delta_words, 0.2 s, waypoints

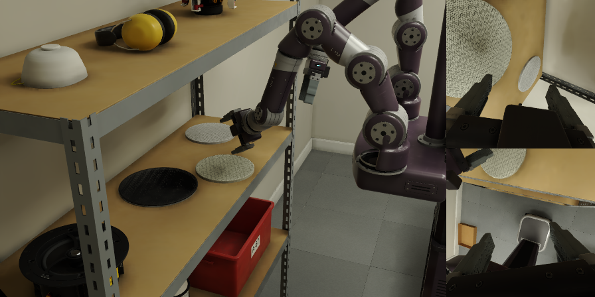R 253 538 1549, -26 94 -24, -1 24 97, 94. L 12 627 1471, -47 57 68, -32 -82 47, 94. Camera 741, -1 42 91, 100 2 0

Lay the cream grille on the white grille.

R right 1 L left 9 down 10 away 3 tipleft 1
